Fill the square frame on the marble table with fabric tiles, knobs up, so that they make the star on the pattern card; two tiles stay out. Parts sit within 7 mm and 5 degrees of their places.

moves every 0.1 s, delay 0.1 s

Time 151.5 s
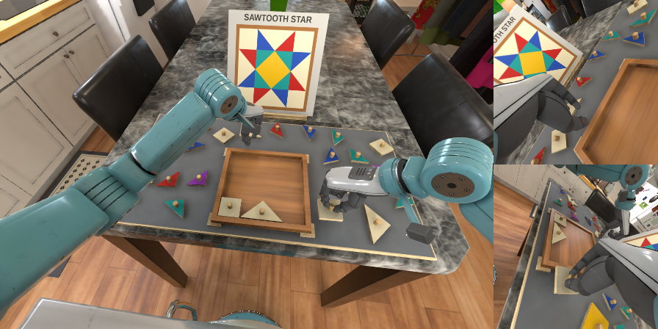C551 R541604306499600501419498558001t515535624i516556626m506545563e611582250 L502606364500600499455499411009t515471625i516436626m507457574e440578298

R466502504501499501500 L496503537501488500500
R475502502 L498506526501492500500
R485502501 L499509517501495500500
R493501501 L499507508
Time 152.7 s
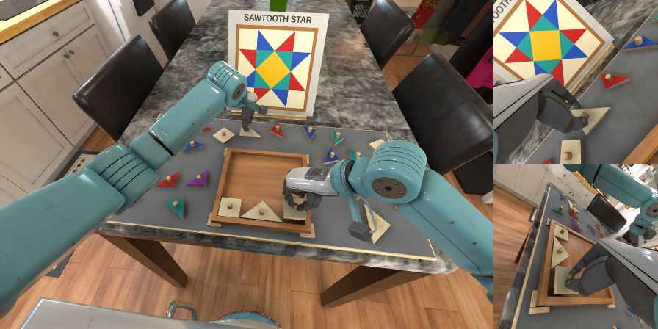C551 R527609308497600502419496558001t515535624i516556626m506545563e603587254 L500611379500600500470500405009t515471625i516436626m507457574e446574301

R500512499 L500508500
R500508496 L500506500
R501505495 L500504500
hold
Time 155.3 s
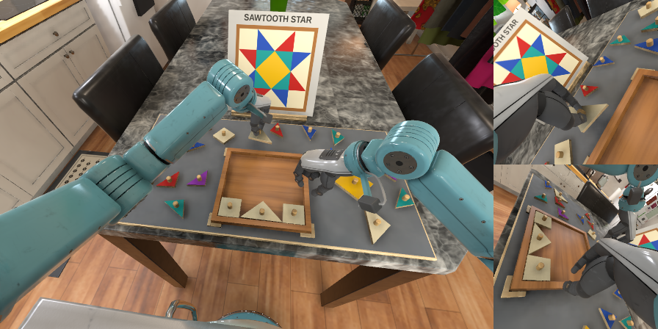C551 R538605322498600501425498566010t516529625i515565625m506544574e605582258 L511603361501600501446501416001t515464624i516441625m507456565e443579298

R527499537500507499500 L525500458500519500500t501491497i501510497e497508494
R527500536500507499500 L525500458500519500500t501489497i501510497
R527501536500506499500 L524501458500518500500t501488496i502511496m500499499
R527501537500506499500 L524502457500518499500
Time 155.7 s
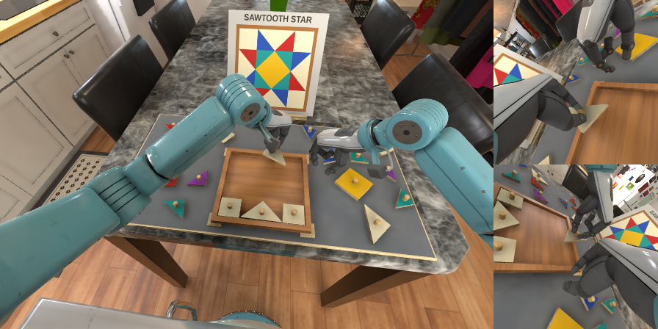C551 R550605337499600500432499573010t516529625i515565625m506544574e604579263 L521603343501600502426502433000t515464624i516442625m507455564e443582295

R525502534500506499500 L523502460500517499500t501489497
R521503530500506499500 L520503465499515499500t501494498i501506498
R517505523500505499500 L516502473499512500500t501495499i501505499
R512508516 L510503482500508500500m500501501
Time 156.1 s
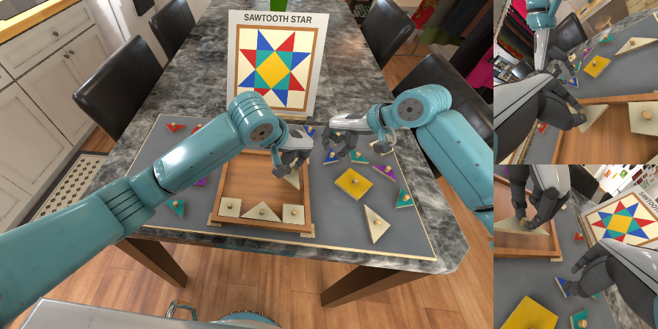C551 R559607350500600499437501578010t516529625i515565625m506544574e602575269 L529604329503600501413503450001t515465624i516442625m507455563e445585293

R507508509501502500500 L505502490500505500500
L502501496
L501500499
hold
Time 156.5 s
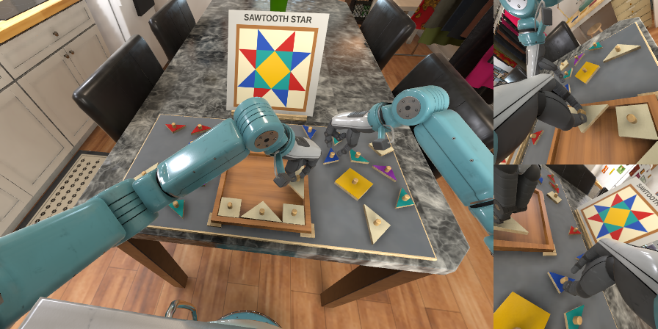C551 R561609352500600500439500579010t516529625i515565625m506544574e601576269 L531605326503600501411503454001t515465624i516442626m507456564e445585292

hold
R499505500 L501507500500498500500
R499509500 L501514499499496501500
R499510500 L501516499
R500509500 L501513500
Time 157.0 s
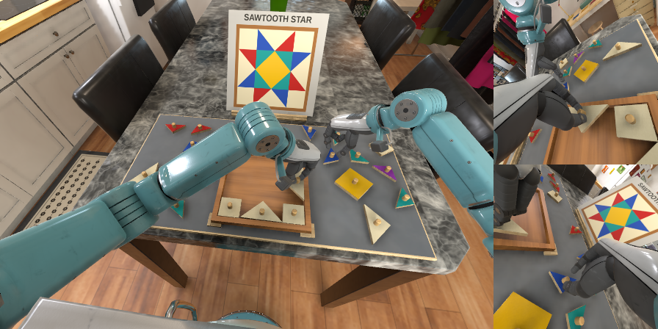C551 R560611352500600500439500579010t516529625i515565625m506544574e601577269 L531609326502600500413502451001t515465624i516442626m507456564e446587291

R500508500 L501509499
R500506500 L502506498
hold
L501501500
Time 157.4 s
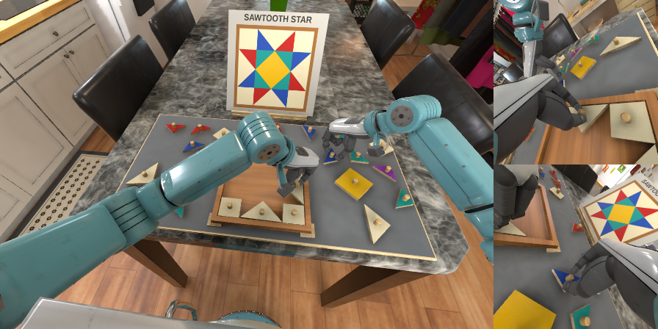C551 R560614352500600500439500579010t516529625i515565625m506544574e600577268 L532612325502600500413502451001t515465624i516442625m507456564e446588290

Lt501493498m499500501
hold
Lt502492498i501507498
Rt499505500i500495500 Lt501496499i500504499m500500499
Lt499500500i500499500
Rt500505500i500495500 Lt500501500m501500500
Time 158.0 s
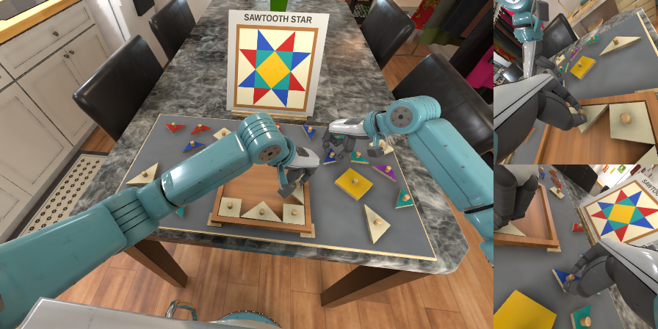C551 R560614352500600500439500579006t515532625i515562625m506544574e600577268 L532612325502600500413502451001t515465625i516442626m506456564e446588290

Rt500505500i500495500 Lt500502500i500498500
Rt500502500i500498500 L500501500t501502500i500498500
Rt501506498i501494498m500500499 Lt501503500i500497500
Rt501511496i502489496m500500497 Lt500506500i499495500m500501503
Rt501513495i502488495 Lt501506500m499502504
